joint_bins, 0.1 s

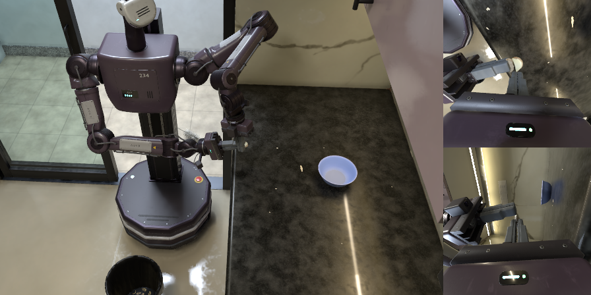R joints 34 -9 -87 83 11 8 -57, 294 399 951, 12 95 28, 4 27 -96, 3. L joints 26 127 -15 139 -72 17 102, 325 411 968, 18 19 -96, 46 85 26, 0. Torso joints 624. Camera 1419 399 2140, -68 -4 -73, -6 100 0

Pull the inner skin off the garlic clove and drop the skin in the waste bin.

128 128 128 128 128 128 128 11 130 129 126 127 128 128 126 10 128
